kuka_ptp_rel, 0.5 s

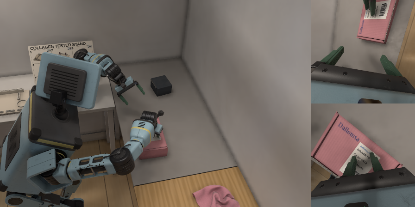R joints 142 19 -104 80 -76 66 12, 624 -33 90, 24 25 -94, 74 -67 1, 40. L joints 144 52 -86 115 -91 71 -31, 551 169 204, 53 -33 -78, -82 3 -57, 110. Torso joints 311. Base. Camera 271 -1158 1464, 21 69 -69, 97 -25 5

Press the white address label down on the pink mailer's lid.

R: PTP_REL {A1 2.63, A2 3.32, A3 -0.06, A4 11.51, A5 -2.06, A6 -0.77, A7 8.50}
L: PTP_REL {A1 -0.09, A2 0.15, A3 0.00, A4 0.00, A5 0.03, A6 -0.05, A7 -0.14}
